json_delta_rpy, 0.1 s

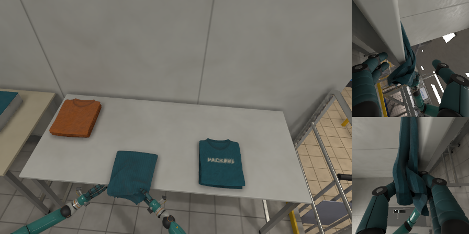R 503 -94 17, 65 76 2, 3 0 -100, 3, tips 0 -12 146, 12 8 147, -12 8 148. L 509 161 4, 63 -73 27, -39 1 92, 94, tips 0 56 146, 12 -55 147, -12 -55 147. Base. Camera -55 -301 1332, 67 4 -74, 10 -99 4

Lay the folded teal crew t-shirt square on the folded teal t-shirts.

{"right": {"grip": 0.00}, "left": {"position": {"x": 1.8, "y": -0.6, "z": 0.3}, "rotation": {"roll": 0.1, "pitch": -0.5, "yaw": 0.0}}}
